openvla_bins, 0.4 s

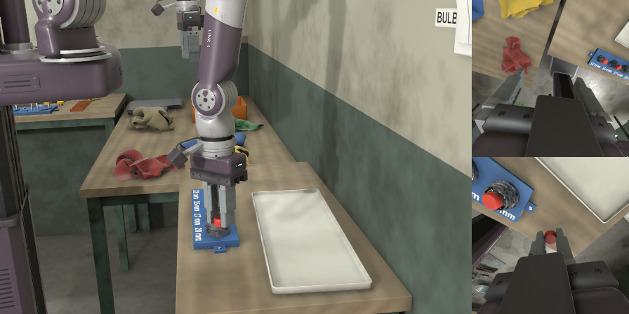R -28 111 972, 4 96 27, 78 14 -61, 23. L -127 -283 1490, 4 96 29, 27 27 -93, 94. Base. Camera 473, -4 -96 -28

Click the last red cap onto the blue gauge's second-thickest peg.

121 101 194 128 128 128 30 128 128 128 128 128 128 255 128 128 128
